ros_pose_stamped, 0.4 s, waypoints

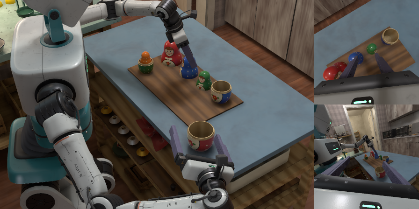R 428 -339 281, 2 100 -7, 92 -5 -39, 128. L 553 239 126, 38 0 -93, -1 -100 0, 66. Camera 185 -1261 1214, 11 75 -65, 98 -17 -3
right_pose: {position: {x: 0.4275, y: -0.3391, z: 0.2805}, orientation: {x: -0.615, y: -0.396, z: -0.382, w: 0.564}}
right_gripper: {position: 0.1280}
left_pose: {position: {x: 0.5528, y: 0.2390, z: 0.1255}, orientation: {x: 0.981, y: -0.002, z: 0.192, w: 0.001}}
left_gripper: {position: 0.0657}

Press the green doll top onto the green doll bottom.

right_pose: {position: {x: 0.4277, y: -0.3395, z: 0.2802}, orientation: {x: -0.615, y: -0.396, z: -0.382, w: 0.565}}
left_pose: {position: {x: 0.6002, y: 0.2070, z: 0.1058}, orientation: {x: 0.978, y: -0.033, z: 0.205, w: 0.007}}
